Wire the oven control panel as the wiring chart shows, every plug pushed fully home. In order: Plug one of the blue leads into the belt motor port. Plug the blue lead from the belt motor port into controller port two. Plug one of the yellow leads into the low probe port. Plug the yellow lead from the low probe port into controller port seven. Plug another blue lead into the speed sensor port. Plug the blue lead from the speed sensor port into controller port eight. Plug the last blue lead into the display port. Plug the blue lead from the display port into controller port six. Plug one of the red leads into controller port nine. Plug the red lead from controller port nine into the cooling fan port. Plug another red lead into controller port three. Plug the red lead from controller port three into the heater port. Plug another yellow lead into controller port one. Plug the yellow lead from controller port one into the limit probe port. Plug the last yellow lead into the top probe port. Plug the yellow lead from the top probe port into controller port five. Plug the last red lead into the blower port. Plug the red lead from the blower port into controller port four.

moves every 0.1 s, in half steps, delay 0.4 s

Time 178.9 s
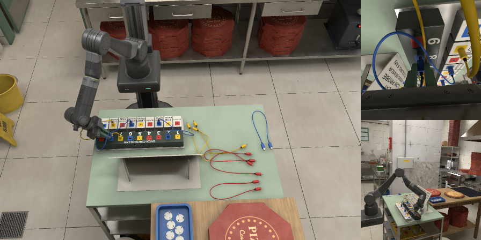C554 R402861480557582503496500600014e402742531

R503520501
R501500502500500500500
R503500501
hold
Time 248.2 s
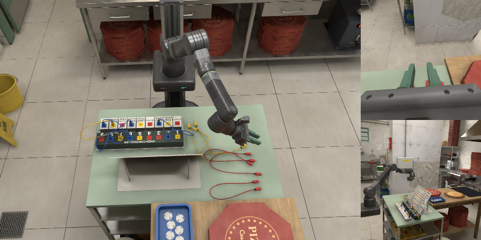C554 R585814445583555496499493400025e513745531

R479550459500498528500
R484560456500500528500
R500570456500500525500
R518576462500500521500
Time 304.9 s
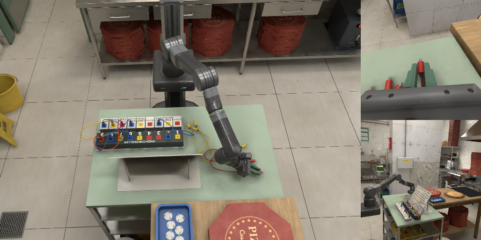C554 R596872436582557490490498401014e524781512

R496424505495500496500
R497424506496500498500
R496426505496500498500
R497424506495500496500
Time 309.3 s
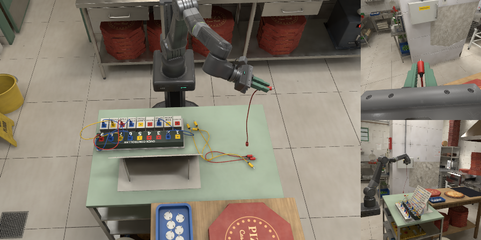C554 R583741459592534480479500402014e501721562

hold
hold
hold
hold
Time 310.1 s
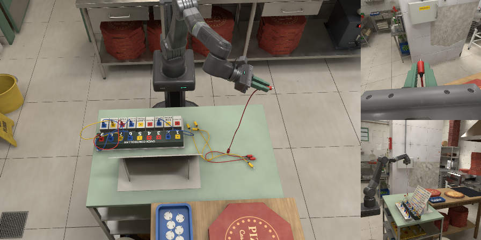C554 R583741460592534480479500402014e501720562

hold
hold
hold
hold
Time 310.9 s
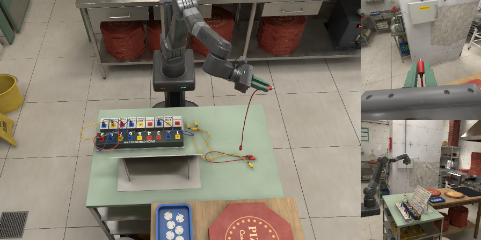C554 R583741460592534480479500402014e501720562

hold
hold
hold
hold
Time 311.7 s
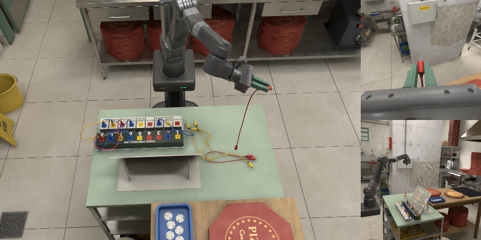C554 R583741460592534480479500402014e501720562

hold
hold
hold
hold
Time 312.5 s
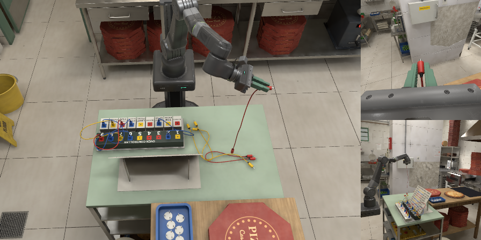C554 R583741460592534480479500402014e501720562

hold
hold
hold
hold
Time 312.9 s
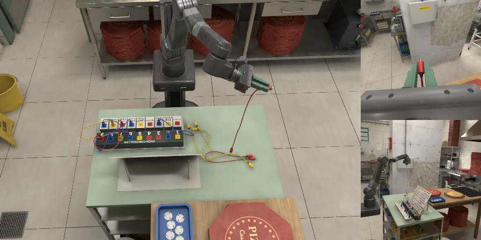C554 R583741460592534480479500402014e501720562

hold
hold
hold
hold
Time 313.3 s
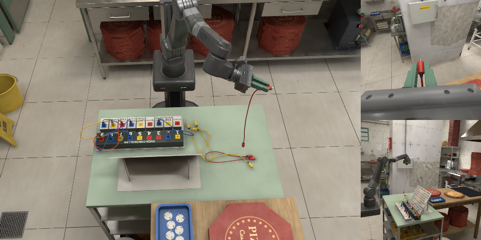C554 R583741460592534480479500402014e501720562

hold
hold
hold
hold
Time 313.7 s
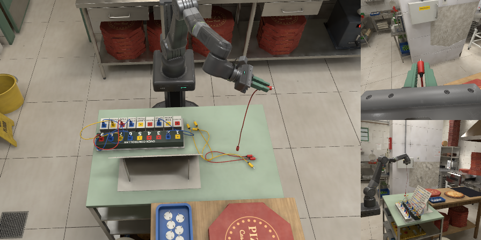C554 R583741460592534480479500402014e501720562

hold
hold
hold
hold
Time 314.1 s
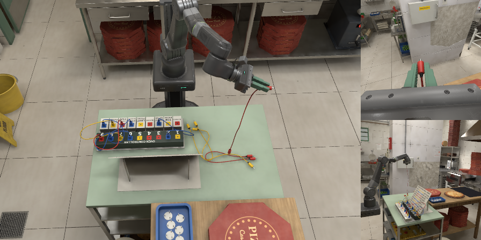C554 R583741460592534480479500402014e501720562

hold
hold
hold
hold
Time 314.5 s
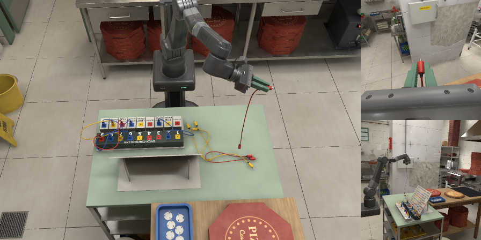C554 R583741460592534480479500402014e501720562

hold
hold
hold
hold
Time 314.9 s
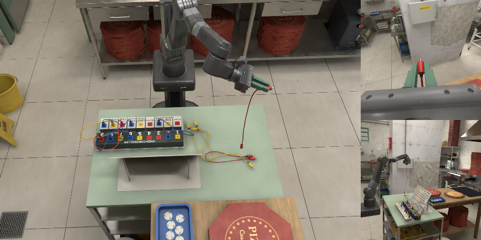C554 R583741460592534480479500402014e501720562

hold
hold
hold
hold
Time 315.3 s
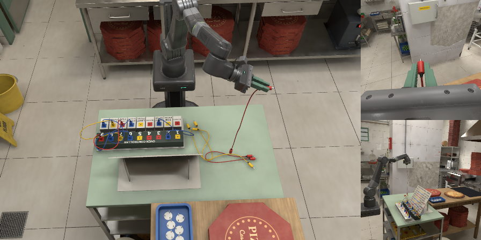C554 R583741460592534480479500402014e501720562

hold
hold
hold
hold
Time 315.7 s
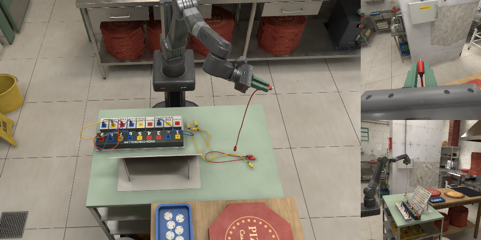C554 R583741460592534480479500402014e501720562

hold
hold
hold
hold
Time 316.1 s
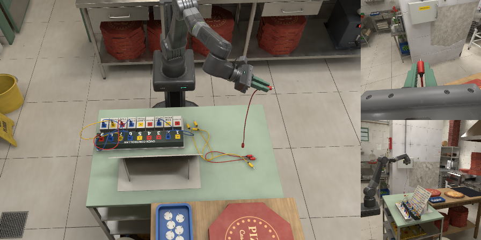C554 R583741460592534480479500402014e501720562

hold
hold
hold
hold
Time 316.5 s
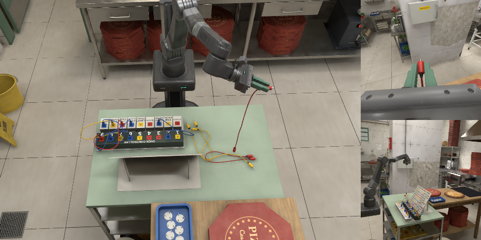C554 R583741460592534480479500402014e501720562

hold
hold
hold
hold
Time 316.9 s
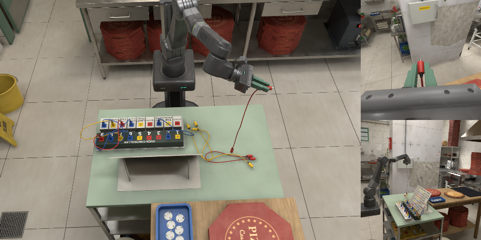C554 R583741460592534480479500402014e501720562

hold
hold
hold
hold
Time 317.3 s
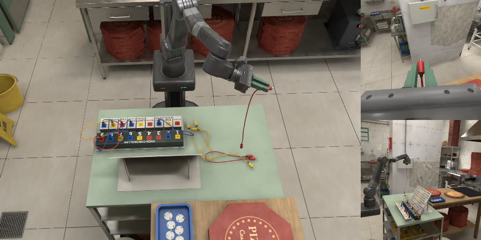C554 R583741460592534480479500402014e501720562

hold
hold
R491498526
R487498546500498500500
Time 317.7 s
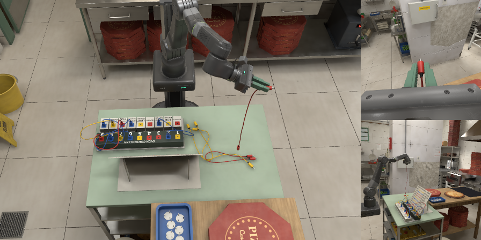C554 R583741460592534480479500402014e501720562

R485494559499490503500
R488496560499480507500
R488498560500476512500
R489498566500472512500
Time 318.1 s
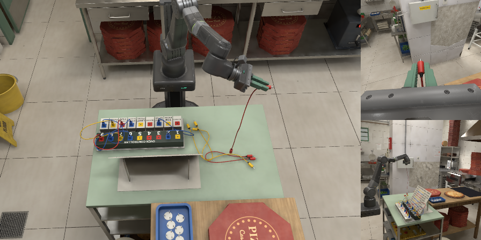C554 R582741463592534480479500402014e500720564

R486496581491466512500
R483498592479460512500
R481502600467454512500
R479504601458450510500
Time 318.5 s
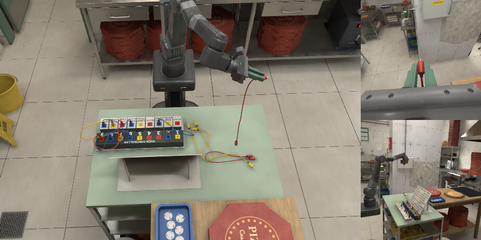C554 R580741475592539492492499400014e498717570

R474514595454446508500
R468526585455444505500
R458550568460442502500
R449576556463440503500
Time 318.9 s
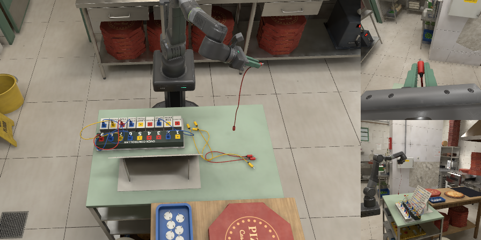C554 R577741495587547512523481405014e496715576

R441600545466438501500
R437614538469440497500
R436614525470446492500
R435604511470450487500
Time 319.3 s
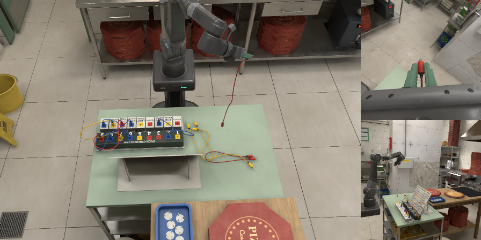C554 R569749511577556529558455432014e494713583

R430592494469454485500
R422584480469456481500
R411576472468456477500
R403570467467458475500
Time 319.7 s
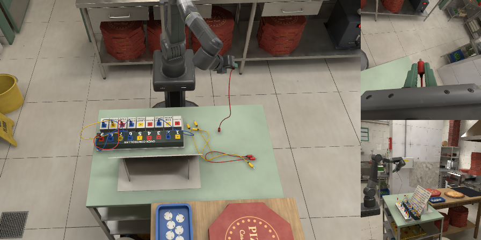C554 R557772518564562544576441473014e494713581

R397566464466460473500
R392564464464460472500
R392562463462462469500
R392558463460462470500
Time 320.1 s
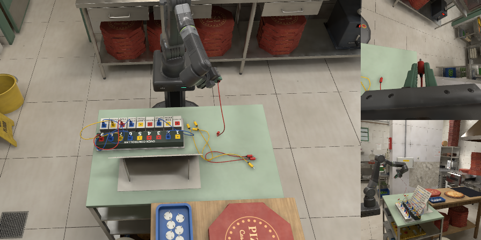C554 R539790514559564550568428513014e493716572

R391556461458462471500
R391556461454462471500
R391558458452460472500
R393558457451460475500
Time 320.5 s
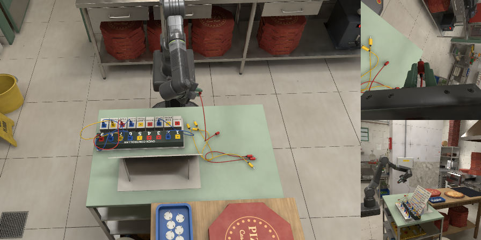C554 R516804506559564549542424549014e488720560

R397564455450460477500
R401570455449458478500
R414578457451456482500
R429584460455458486500
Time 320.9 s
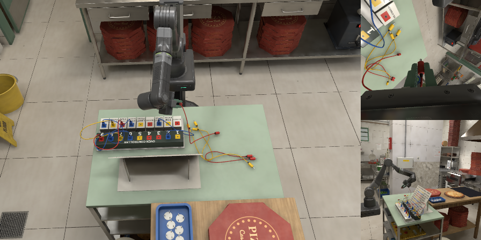C554 R493816497559567544508440580014e480726549

R447586468460460490500
R463586475467464494500
R477580483470468496500
R487574489475474500500
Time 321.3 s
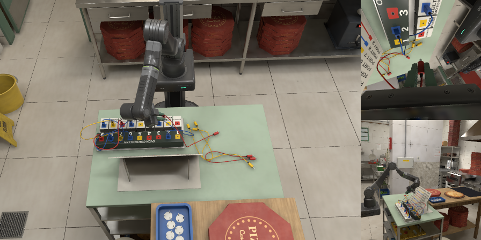C554 R471835487557573537470477592014e468737535

R494562494481486504500
R499550498490496506500
R500528500
hold
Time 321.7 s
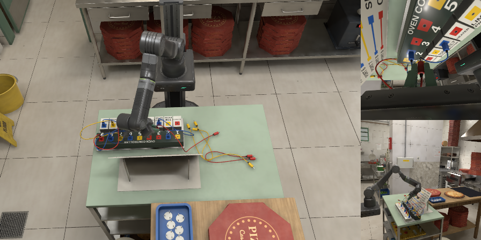C554 R465850483552578534449496586014e465744529

R501498502498502501500
hold
hold
hold
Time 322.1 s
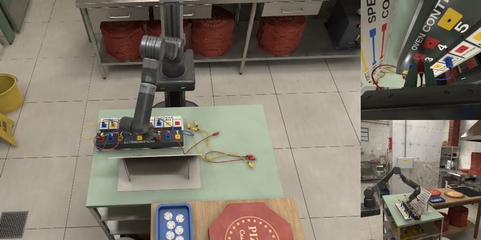C554 R464860482548582531446500584014e465747526

hold
R503500501
R504500500
hold
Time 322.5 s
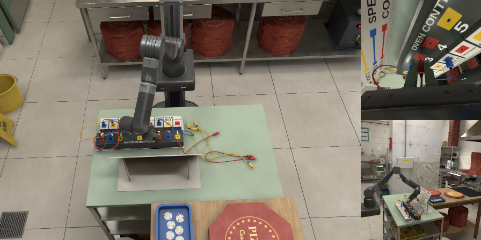C554 R464859483548582530447500584014e465747526

hold
hold
R504500502
R507500505
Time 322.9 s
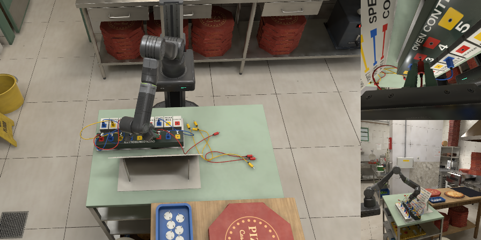C554 R464860482548582530446500584014e465747526

R508502507
R506504506
R505506504
R502508503
R501508502
R500508500
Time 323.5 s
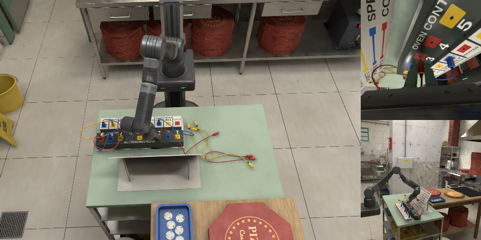C554 R465860483548582530447500584014e466747526

R501510502
R502512503
R502514503
R502516503
